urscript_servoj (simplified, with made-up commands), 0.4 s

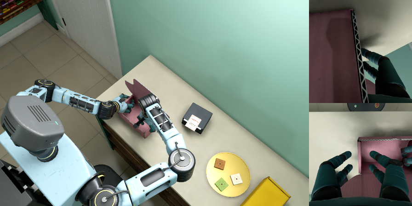R joints 85 26 -99 96 84 -80 -17, 449 -60 114, 0 -2 -100, 2 100 -2, 40, tips 18 -28 131, 19 29 131, -19 28 131, -19 -28 131. L joints 32 40 -72 112 -4 -75 -20, 495 141 34, 72 9 -69, 2 99 15, 9, tips 19 4 129, 19 -21 129, -19 -15 129, -19 8 130. Torso joints 731. Base. Camera 104 -404 1270, 34 31 -89, 68 -74 1
right: servoj([1.4874, 0.4493, -1.7320, 1.6828, 1.4667, -1.4024, -0.3005])
right: rq_move(163)
right: set_thumb([0.018, -0.028, 0.131])
right: set_index([0.019, 0.029, 0.131])
right: set_middle([-0.019, 0.028, 0.131])
right: set_ring([-0.019, -0.028, 0.131])
left: servoj([0.5605, 0.6896, -1.2525, 1.9488, -0.0646, -1.3126, -0.3477])
left: rq_move(235)
left: set_thumb([0.019, 0.004, 0.129])
left: set_index([0.019, -0.021, 0.129])
left: set_middle([-0.019, -0.015, 0.129])
left: set_ring([-0.019, 0.008, 0.130])
set_torso([0.731])
set_base([0.000, 0.000, 0.0000])

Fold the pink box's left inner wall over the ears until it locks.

right: servoj([1.4880, 0.4509, -1.7323, 1.6882, 1.4650, -1.4023, -0.2964])
right: rq_move(164)
right: set_thumb([0.018, -0.028, 0.130])
right: set_middle([-0.019, 0.029, 0.131])
left: servoj([0.5412, 0.7042, -1.2565, 1.9720, -0.1327, -1.2887, -0.2970])
left: rq_move(175)
left: set_thumb([0.019, 0.023, 0.131])
left: set_index([0.019, -0.028, 0.131])
left: set_middle([-0.019, -0.023, 0.131])
left: set_ring([-0.019, 0.023, 0.131])
set_base([0.000, 0.000, 0.0004])
